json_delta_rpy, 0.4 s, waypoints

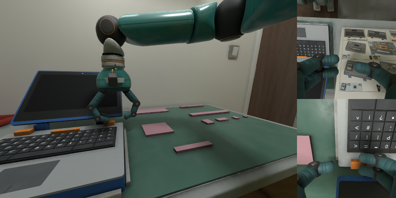R 482 -4 51, 0 0 -100, -7 100 0, 39, tips 0 -28 129, 12 28 131, -12 27 131. L 371 342 250, 0 1 -100, 1 100 1, 24, tips 0 22 129, 12 -20 131, -12 -20 130. Base. Camera 188 -24 166, 95 -25 -18, -25 -97 0

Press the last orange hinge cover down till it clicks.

{"right": {"position": {"x": 0.4, "y": -1.7, "z": -4.2}, "rotation": {"roll": -0.6, "pitch": -0.3, "yaw": -0.2}, "thumb": {"thumb_x": 0.0, "thumb_y": -0.5, "thumb_z": 0.2}, "index": {"index_x": 0.0, "index_y": -0.5, "index_z": -0.2}, "middle": {"middle_x": 0.0, "middle_y": -0.5, "middle_z": -0.2}}, "left": {"position": {"x": 0.0, "y": 0.3, "z": -0.2}, "thumb": {"thumb_x": 0.0, "thumb_y": 0.6, "thumb_z": 0.0}, "index": {"index_x": 0.0, "index_y": 0.1, "index_z": 0.1}, "middle": {"middle_x": 0.0, "middle_y": 0.1, "middle_z": 0.1}}, "base": {"forward": 0.0, "left": 0.1, "turn_left": 0.0}}
